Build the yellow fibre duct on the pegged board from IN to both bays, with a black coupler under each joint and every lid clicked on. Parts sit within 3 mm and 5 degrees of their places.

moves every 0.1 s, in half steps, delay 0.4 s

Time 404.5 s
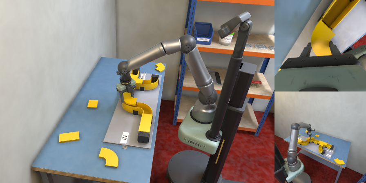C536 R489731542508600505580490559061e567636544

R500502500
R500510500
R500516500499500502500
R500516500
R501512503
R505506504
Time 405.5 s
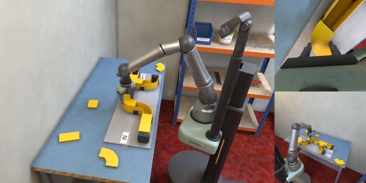C536 R490735543507600505580491559061e567636545

R502504501495500509500
R500506500495500509500
R498508499496500507500
R498514499
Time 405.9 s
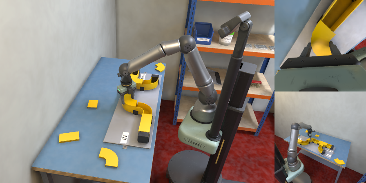C536 R490735543506600504580493559061e568635544

R500520500
R500526500
R500534500
R500540500
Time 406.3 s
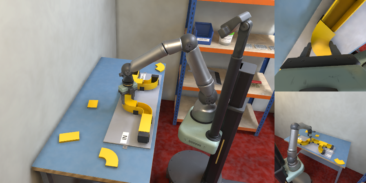C536 R490736543500600500581500559061e570634545

R500542500
hold
R502534501
R502518501498500499500
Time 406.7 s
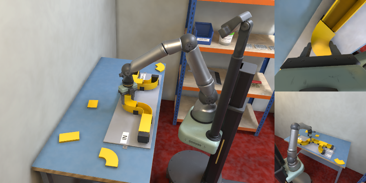C536 R490736543500600501580499559061e569635545

R502508501
R502506501
hold
hold
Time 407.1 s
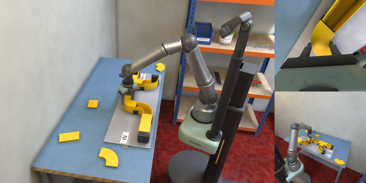C536 R490737543499600501580500559061e569634545

R500500500500500500500
hold
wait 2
R500500500500500500513
hold
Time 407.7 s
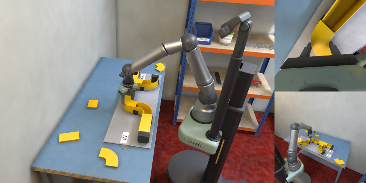C536 R490737543499600500580501559061e570634545

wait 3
R500496500
R501488498499500497500
R500472494
R497462484500500500503
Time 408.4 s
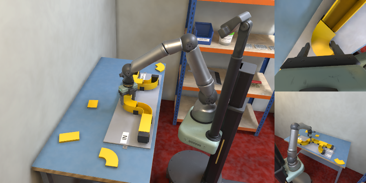C536 R490736543499600500580501560074e570634545

R494464462
R487472439
R484484416
R482496399
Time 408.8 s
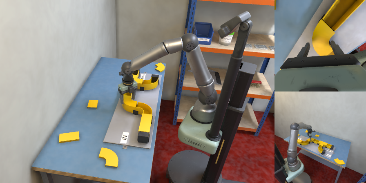C536 R490731542500600500580500559077e572633545

R480502392500498500500
R479500389
R479500389
R479502389
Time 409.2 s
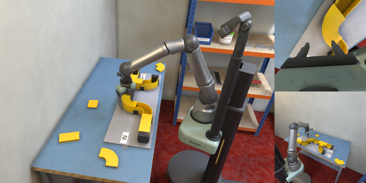C536 R487727524500600500580500559077e569635540

R481502390e467532448
R480500392e468536447
R480500392500498500500e466540446
R480502392e464544443
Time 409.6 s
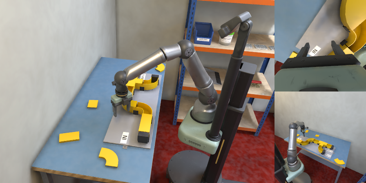C536 R482727499500600500580500560077e562640531

R480508392
R481518396
R482534405
R485548414
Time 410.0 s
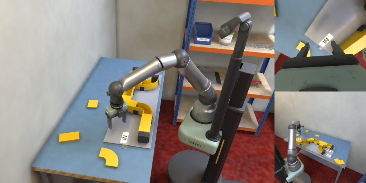C536 R478727475500600501579500561077e554649519

R487554434
R490550454
R494536475
R498522487
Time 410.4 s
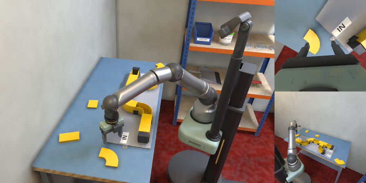C536 R474734453500600501579500561077e547663506

hold
R500502500
hold
hold
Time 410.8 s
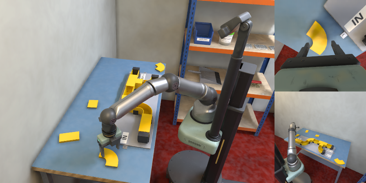C536 R473742446500600500579500561077e544670501

R499510502
R499520502498498499500
R497530501
R498536499
R500530500
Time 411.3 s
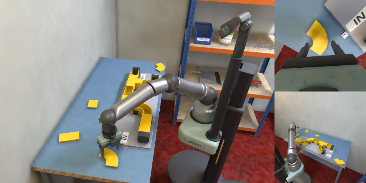C536 R473743446500600500579500561077e544670501

R500516500
hold
R500502500501500498460
R500500500501500498460
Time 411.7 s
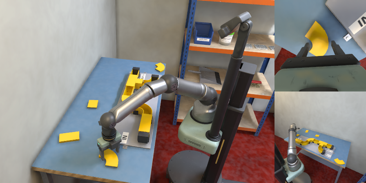C536 R472750447500600500579500561077e542672501

R500502500500500500460
R500500500500500500490
R500500500500500500490
R502492501500500500490
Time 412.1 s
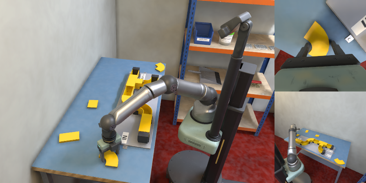C536 R472751447501600500579500561062e542673501

R503480503
R508458513
R514440526499500502500
R525426544
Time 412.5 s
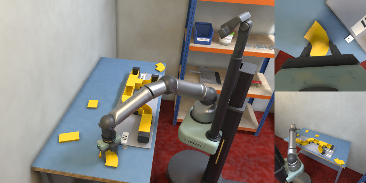C536 R472751447501600500579500561061e542672501

R532424560
R541438571497500501500
R546458581e561420555
R551478592499502502500
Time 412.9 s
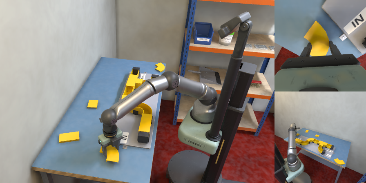C536 R475740451500600499579501562061e547662506

R554492597499502502500
R556498602499502502500
R557500600499500502500
R557500600499500502500
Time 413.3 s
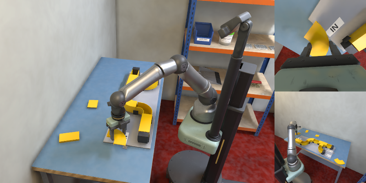C536 R484728468498600498579503561061e560644519

R556500602499502502500
R558498602499502502500
R559498600497500501500
R557500600497500501500
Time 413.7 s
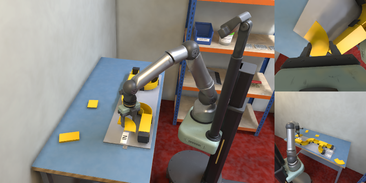C536 R497728490496600497579505561061e575633532

R552502594
R545506579499500502500
R534512560
R521514539
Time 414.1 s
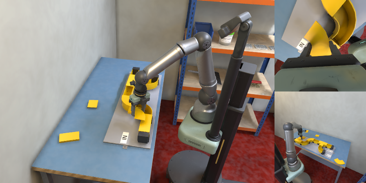C536 R509728513494600495580508560061e591627540

R509510518
R504506506
hold
hold
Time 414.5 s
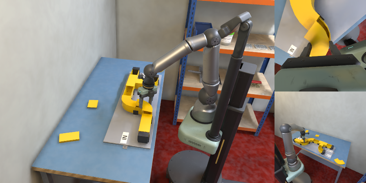C536 R518730529492600494580510560061e600625543

hold
R497506501
R496514501500498500500
R497516501
R500514500
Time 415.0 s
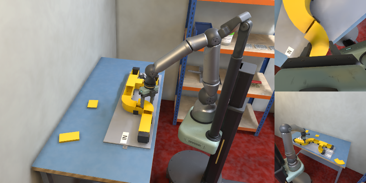C536 R519731530493600494580509560061e600625543

R497508497
R494502494
R495500496
R496500499501500498500
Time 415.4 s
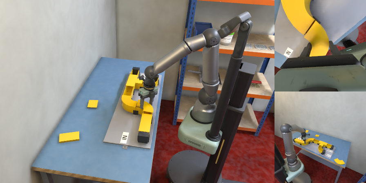C536 R519734530493600494579509560061e597625543

R496502499504500495500
R498504499506500494500
R500506500506500494500
R499506502506500494500
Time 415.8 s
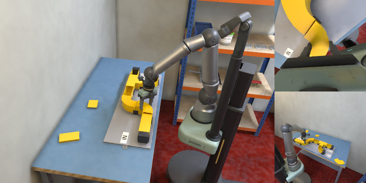C536 R518734530494600494579508560061e596626543

R502512501
R502516501501502498500
R500522500
R500530500
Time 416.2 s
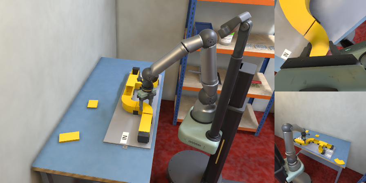C536 R518736530499600499579501561061e592626542

R500534500
R500538500
R500538500501500498500
R502534501
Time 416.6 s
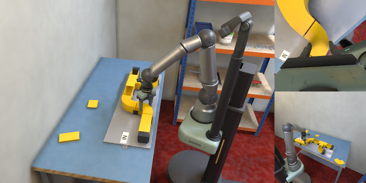C536 R518736530500600499579501561061e591626542

R502520501
R502508501
R502506501
hold
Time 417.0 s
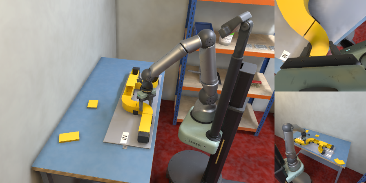C536 R518737530499600499580501561061e591626542

hold
R500500500500500500500
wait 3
R500500500500500500513
hold
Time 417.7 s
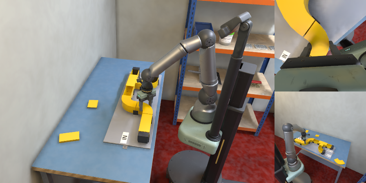C536 R518737530499600499579501561061e592627542

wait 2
R500498500
R500494500
R498484499
R493468496500498500500
R480460489499492502500
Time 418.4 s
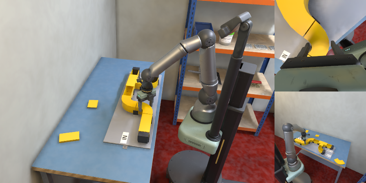C536 R518736530500600499579501561074e592626542

R457466479500486506500
R433476468499480510500
R411488459497474514500
R398496452499468516500
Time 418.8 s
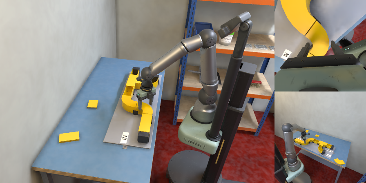C536 R516731529499600499579501562074e594626542

R394500447500466517500
R394500447502468518500
R393500448502468520500
R390500450502468520500
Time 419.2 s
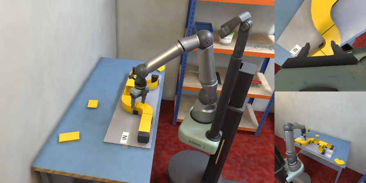C536 R500727521491600497566508574074e583629541

R391500448504468520500
R391500448504468520500
R393500448506468519500e434550475
R393500448508468520500e436556472
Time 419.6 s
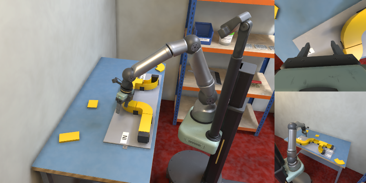C536 R477726510479598495544514589074e567636538

R394498447507468522500e436562472
R392500450507470522500
R395506449510472520500
R398516452510472520500
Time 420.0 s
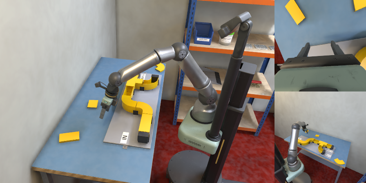C536 R453726498467594492519514597074e551648533

R406534455508474520500
R418548461509478518500
R434554469508484513500
R455548478505488510500
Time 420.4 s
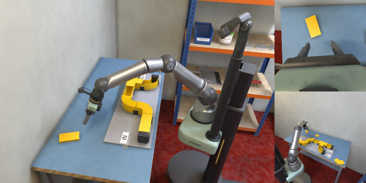C536 R430727487456589490494509599074e537666526

R475536487
R489520494501498503500
hold
hold
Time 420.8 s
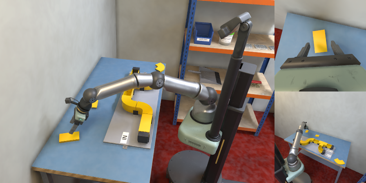C536 R413737479449585488479501598074e527686519

hold
R500510500499500502500
R498520499
R497530501
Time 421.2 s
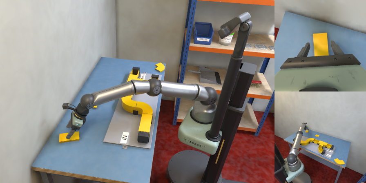C536 R411741478447584488477500597074e526690518

R500538500
R500530500
R500516500
hold
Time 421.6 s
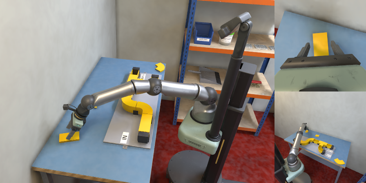C536 R411744478447584487477500597074e526690519

R500500500500500500460
R500500500500500500460
R501500498500500500460
R501502498500500500490
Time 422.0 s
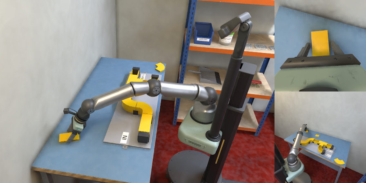C536 R411750478447584487477500597074e526691519

R500500500500500500490
R501492503500500500490
R503480503
R511460512499506497500
R519444524498514493500
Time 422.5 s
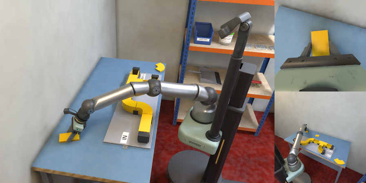C536 R411749478447584487477500597059e526691519

R531428538497522490500
R542426550496528488500
R552438564494534485500
R561458574495542484500
